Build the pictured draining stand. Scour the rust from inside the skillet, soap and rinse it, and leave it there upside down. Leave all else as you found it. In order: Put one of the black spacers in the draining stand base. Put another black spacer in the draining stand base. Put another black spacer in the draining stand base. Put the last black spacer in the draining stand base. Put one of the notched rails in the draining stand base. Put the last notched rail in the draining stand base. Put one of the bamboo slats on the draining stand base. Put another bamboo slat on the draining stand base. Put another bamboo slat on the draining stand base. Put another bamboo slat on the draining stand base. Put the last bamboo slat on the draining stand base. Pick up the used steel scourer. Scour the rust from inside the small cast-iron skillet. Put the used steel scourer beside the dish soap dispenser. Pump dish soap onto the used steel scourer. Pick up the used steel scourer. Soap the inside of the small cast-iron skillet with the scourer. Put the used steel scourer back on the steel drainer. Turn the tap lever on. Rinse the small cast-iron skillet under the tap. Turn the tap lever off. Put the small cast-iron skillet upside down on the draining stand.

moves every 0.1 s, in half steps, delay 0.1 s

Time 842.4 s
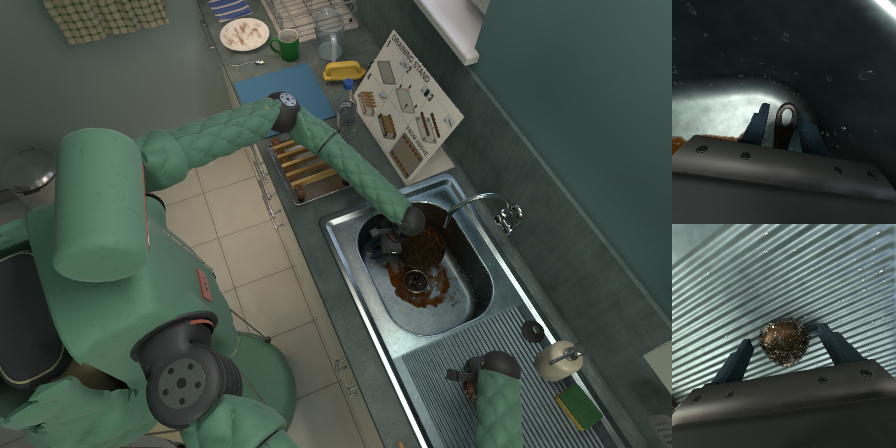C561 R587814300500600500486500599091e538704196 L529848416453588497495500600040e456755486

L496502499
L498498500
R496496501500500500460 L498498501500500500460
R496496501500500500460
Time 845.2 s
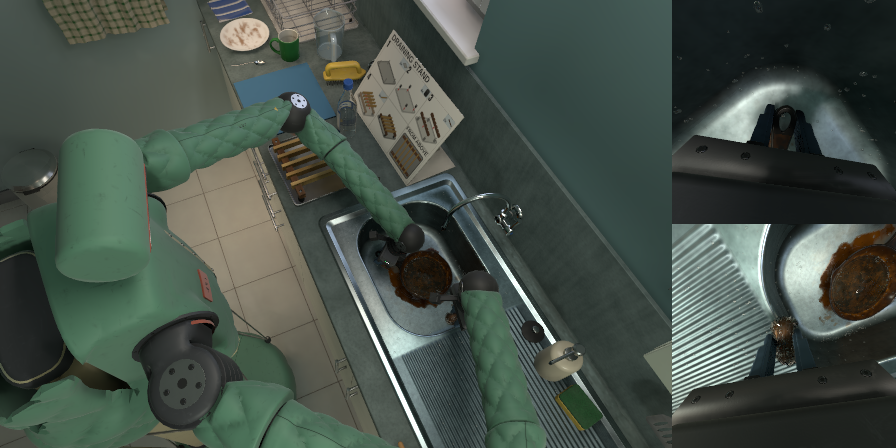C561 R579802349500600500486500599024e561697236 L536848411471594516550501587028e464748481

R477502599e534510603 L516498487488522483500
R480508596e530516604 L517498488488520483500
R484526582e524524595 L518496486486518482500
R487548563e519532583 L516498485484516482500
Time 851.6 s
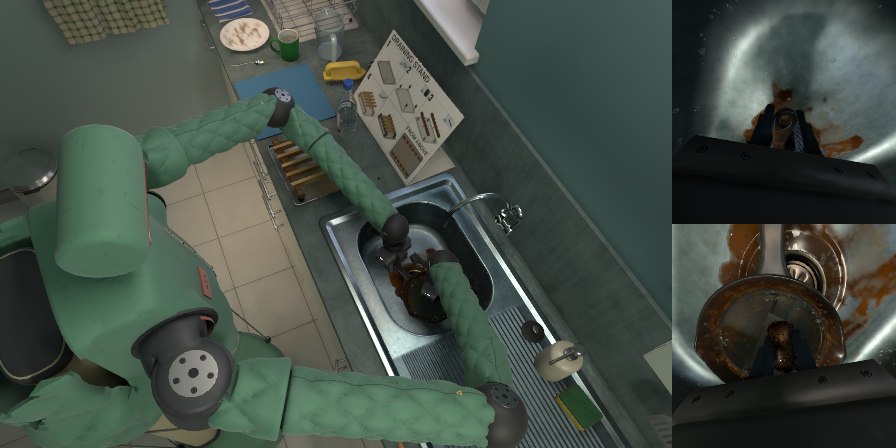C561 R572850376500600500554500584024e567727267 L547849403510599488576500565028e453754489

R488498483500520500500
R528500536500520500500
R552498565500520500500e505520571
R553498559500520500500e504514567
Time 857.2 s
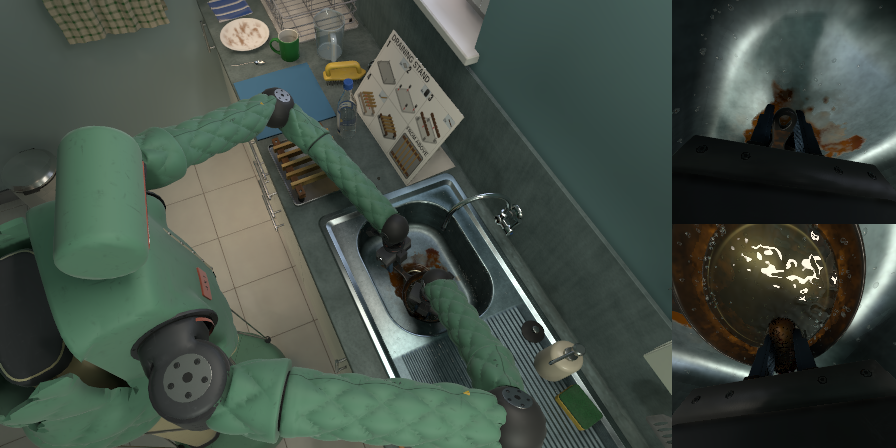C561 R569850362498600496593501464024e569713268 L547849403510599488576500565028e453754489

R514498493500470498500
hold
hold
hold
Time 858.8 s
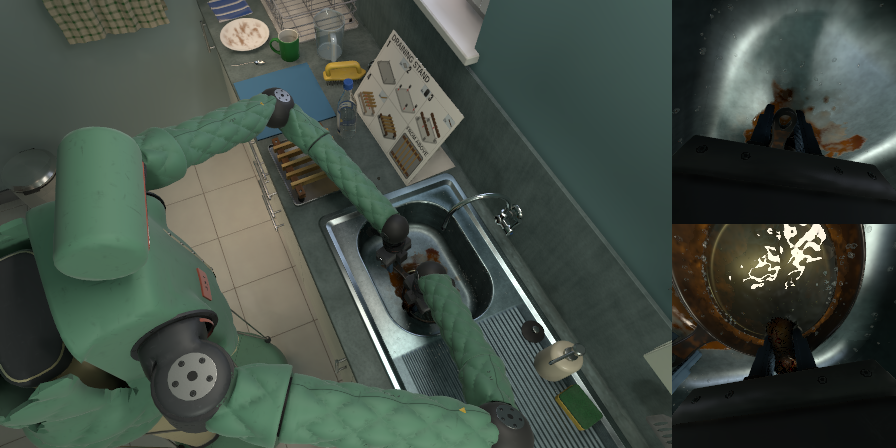C561 R558848371489599497523500403024e567727266 L547849403510599488576500564028e453754489

R503498565501618504500e497536528
R514498559501614502500e496534524
R526498554502614500500e496530524
R535498548502612500500e496528524
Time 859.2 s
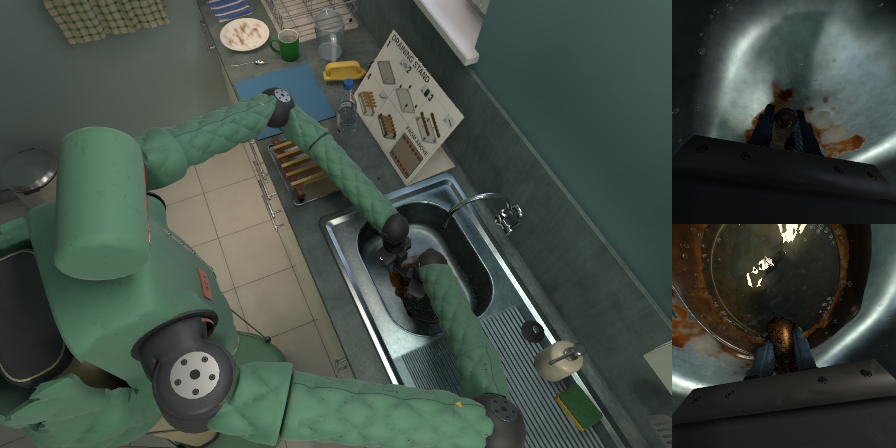C561 R560848384489599507443499418024e567732269 L547849403510599488576500565028e453754489

R544498538500612500500e497526522
R554498530499614498500e497526522
R559498519499614498500e497524522
R562498507499614498500e496522516
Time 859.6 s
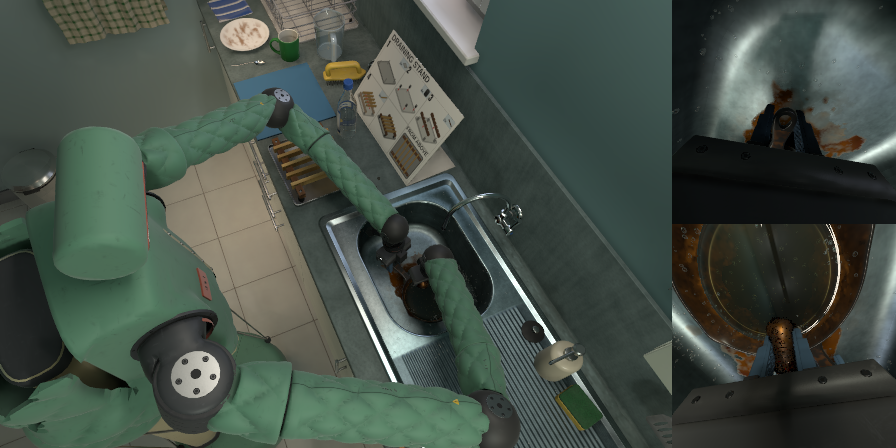C561 R571848391498599512401499485024e566736271 L547849403510599488576500565028e453754489

R562500491498618500500e496522509
R560500476498618501500e494524500
R553498462498616501500e494522492
R541498450498616500500e492522482
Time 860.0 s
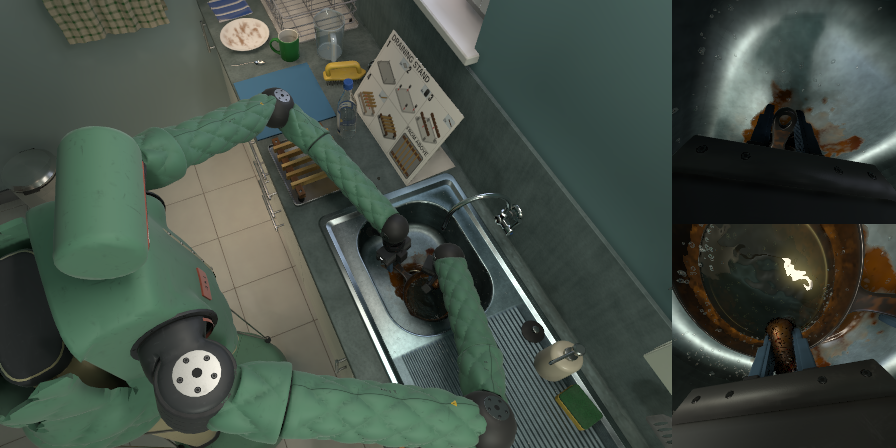C561 R584848388506599508423499564024e565738269 L547849403510599488575500566028e453754489

R530498439498616500500e492522475
R516498434498616500500e489520468
R502498435500616500500e488522466
R488498431500620500500e485524459
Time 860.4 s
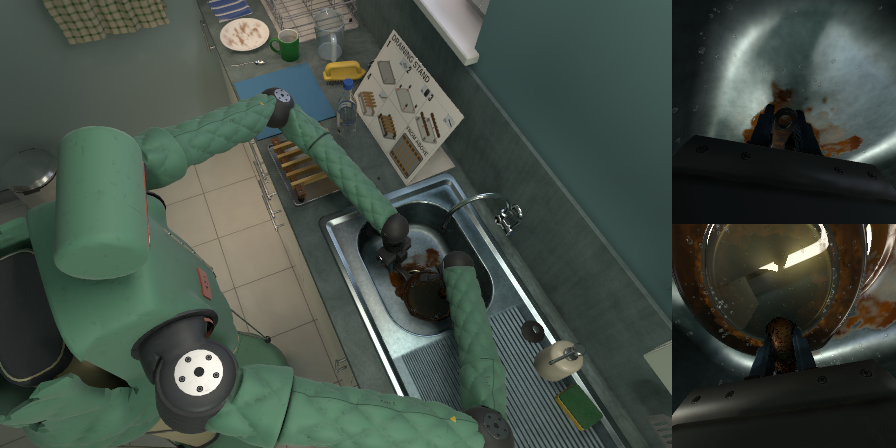C561 R589848376509600500496500600024e563741260 L547849403510599488575500566028e453754489

R474498438500616500500e486524464
R461498443500614500500e484524463
R452498453500610500500e484526471
R441498463498610501500e483530477
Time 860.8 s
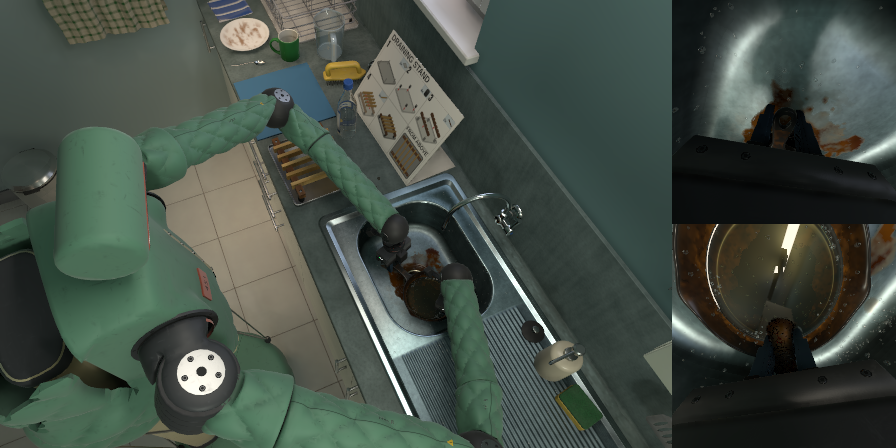C561 R583848364507600494571499571024e560745250 L547849403510599488575500566028e453754489

R442498475498590501500e487528486
R451500488500550500500
R481504503502500500500
R520512517505450503500
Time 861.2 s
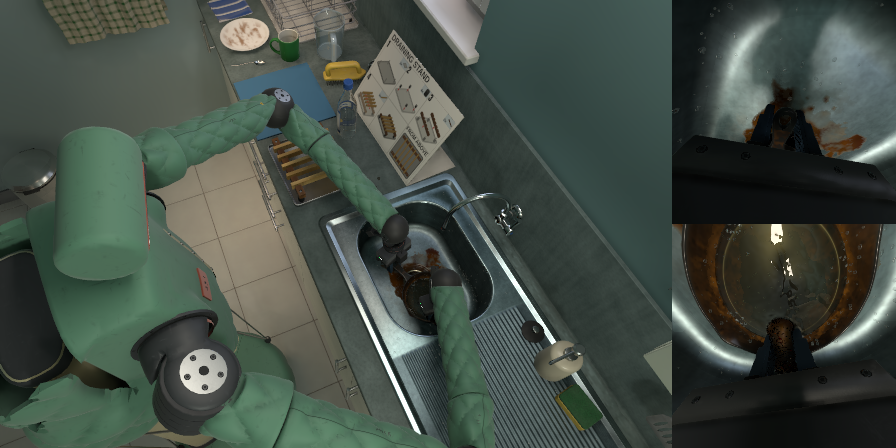C561 R573848360503600492596500528024e558748247 L547849403510599488576500565028e453754489

R552516530507416504500e512494536
R557508537505402503500e516488545
R548500541504394501500e518484552
R534496546502388499500e517490558
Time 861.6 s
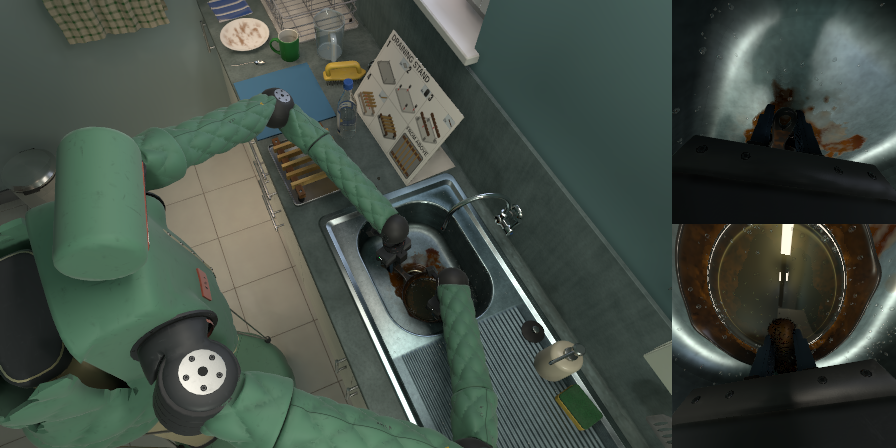C561 R583851366502600497562501578024e561745254 L547849403510599488576500565028e453754489

R523496549500388498500e516490562
R511496554500386498500e515492565
R501496556501384496500e513492563
R486496556503386495500e509494554
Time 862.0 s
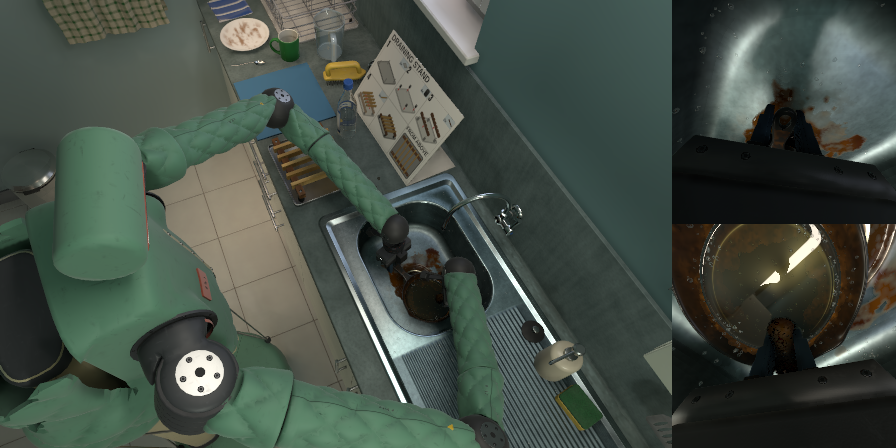C561 R586850377504600500484500599024e564742265 L547849403510599488576500565028e453754489

R475496551503386495500e508496551
R462496546503382495500e506496543
R456498536505388495500e504496532
R466496522505426497500
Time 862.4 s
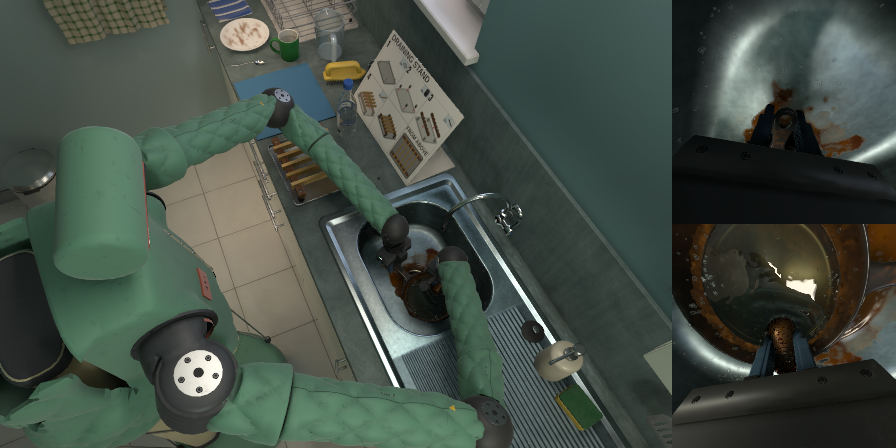C561 R581850387504600506417500555024e565739270 L547849403510599488576500565028e453754489

R483496512502470499500
hold
hold
hold
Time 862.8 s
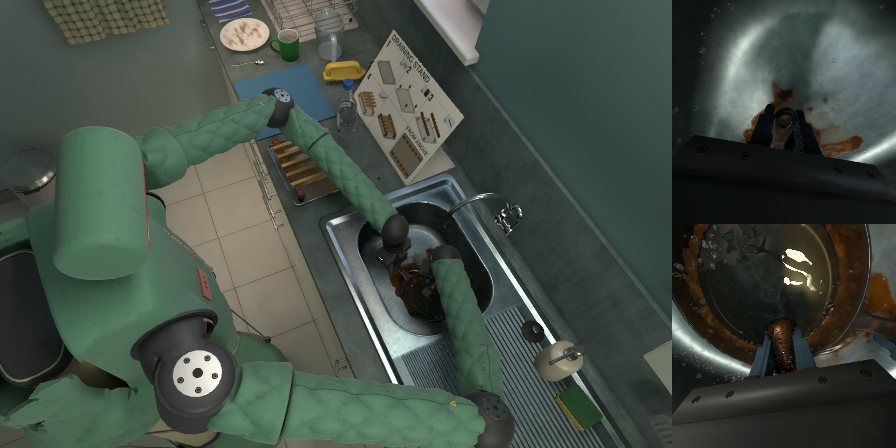C561 R578850389503600508406500535024e565739271 L547849403510599488576500565028e453754489

hold
hold
R474496506504454501500
R451496506506408500500e502496507
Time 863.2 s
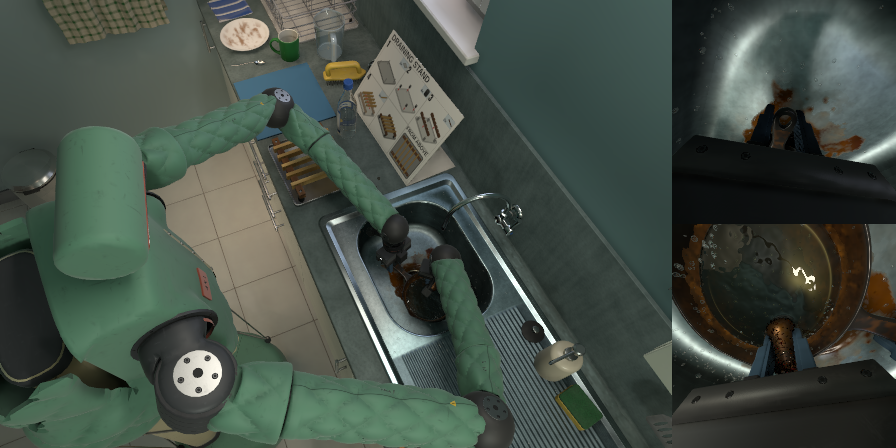C561 R578850389503600508405500533024e565739271 L547849403510599488576500565028e453754489

R440496500506388500500e503492505
R443496490506390501500e502492500
R446496478504390501500e502492500
R450498469502388500500e502490500
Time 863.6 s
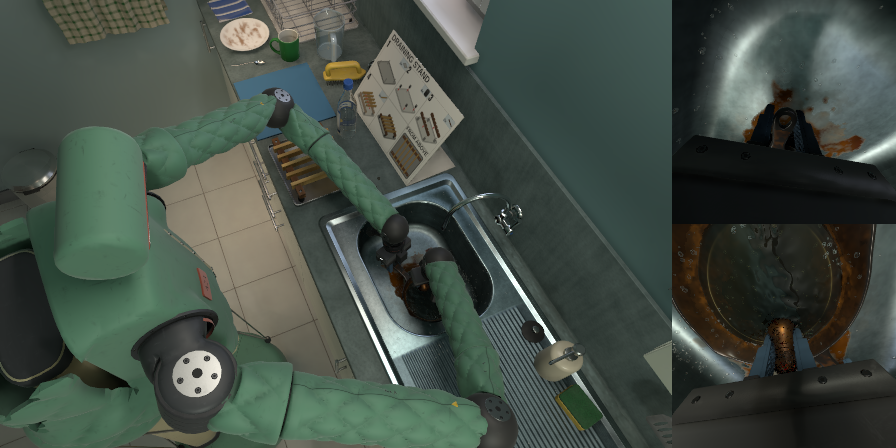C561 R567850387494599512411500455024e566735269 L547849403510599488576500565028e453754489

R458498461500388500500e503488505
R466498454499386498500e503486503
R476498449497386495500e504484501
R483498444498386493500e503484497
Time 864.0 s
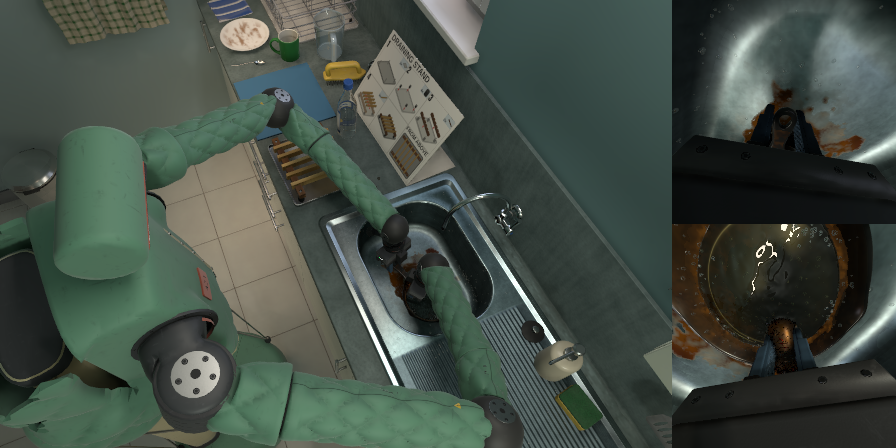C561 R560850379489599504471501404024e567731267 L547849403510599488576500565028e453754489

R496498441500384494500e503478495
R508500442501386494500e502478490
R523500448501386494500e502478490
R536498453503388495500e502478492
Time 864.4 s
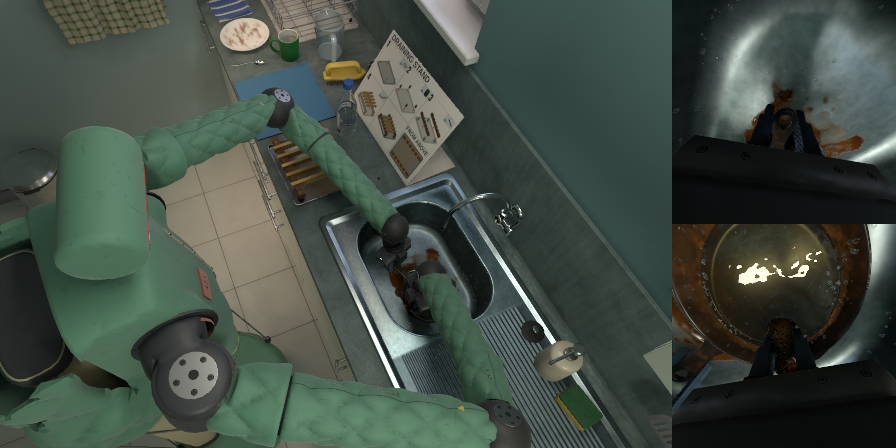C561 R561850368493600497552501415024e567725263 L547849403510599488576500565028e453754489

R544498466503394497500e502480499
R551498476503392497500e503482505
R546500491500418498500
R537498499500458498500
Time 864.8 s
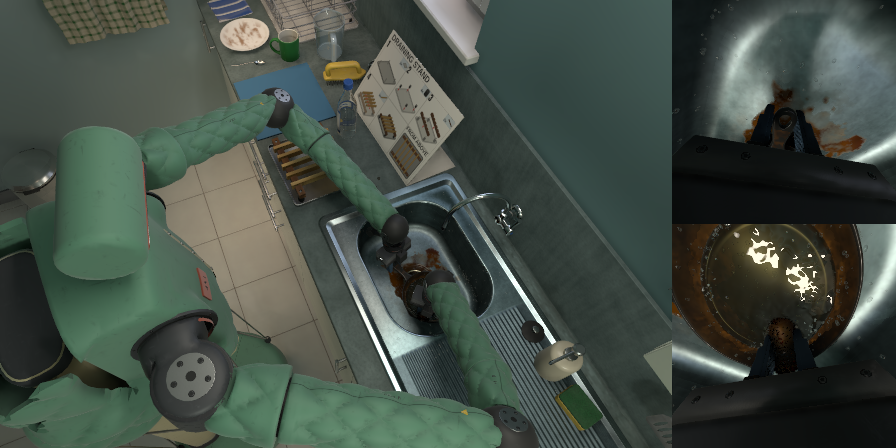C561 R571850362498600496597501475024e568720262 L547849403510599488576500565028e453754489

R502494500498510500500e496530499
R457486491493558502500e492542484
R426484492489590503500
R425486512493604504500
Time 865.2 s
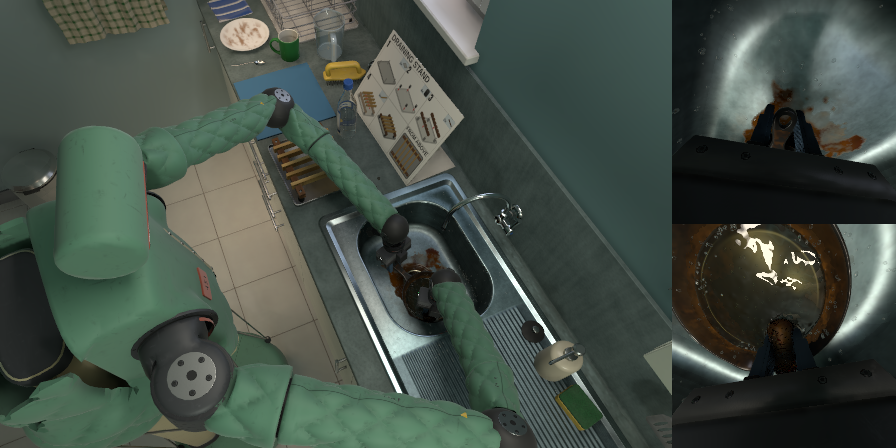C561 R569849361496600493591501458024e567724259 L547849403510599488576500565028e453754489

R436494534495608503500e497538520
R451498550497614503500e499538531
R466498562499616504500e500534535
R480500565501616504500
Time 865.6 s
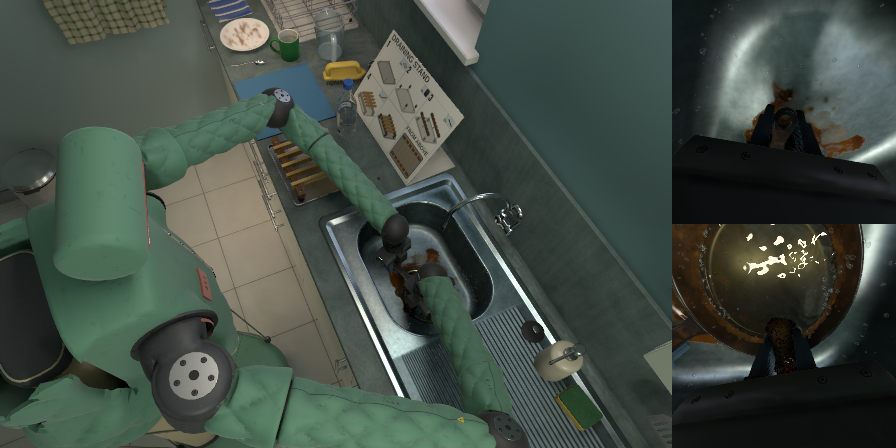C561 R558848369490599496534500406024e566730262 L547849403510599488576500565028e453754489

R494498566501616504500
R509498562501616502500e495538528
R520498559501616502500e497528528
R530498553502612500500
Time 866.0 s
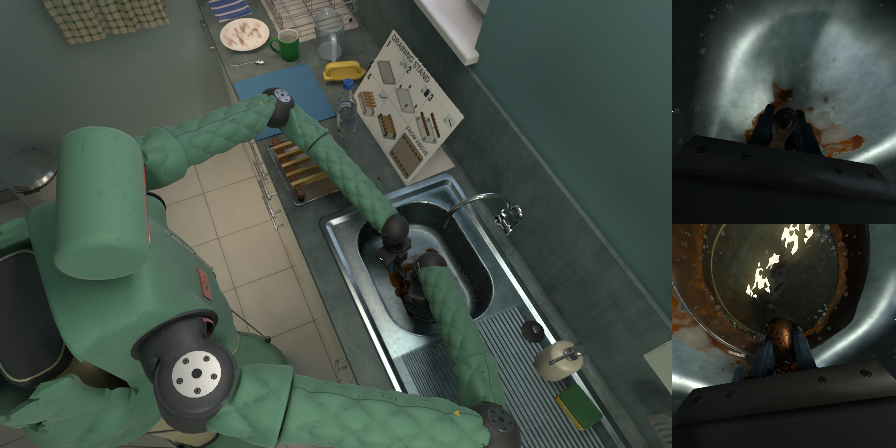C561 R559848382488599506453500412024e565736266 L547849403510599488576500564028e453754489

R538496545500610500500
R549496537500614500500e496528526
R555500526499616498500e496524524
R563498513497616497500e495524519
